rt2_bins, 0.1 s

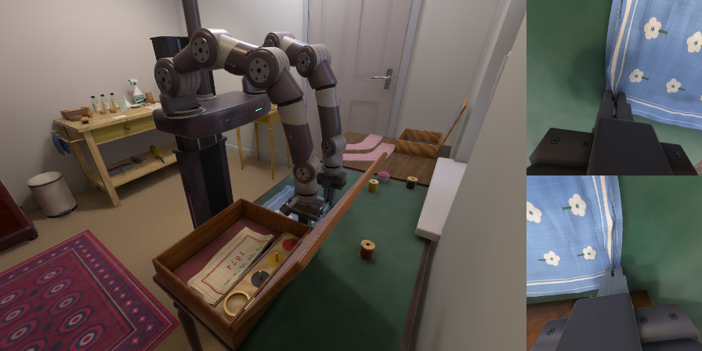R 459 -118 754, 0 0 -100, 100 2 0, 3. L 455 82 754, 1 0 -100, -100 -3 -1, 8. Base. Camera 728 -639 1269, -56 69 -47, 80 60 -6

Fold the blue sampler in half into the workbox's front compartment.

0 128 128 128 128 128 128 239 128 128 128 128 128 128 243 128 128 128
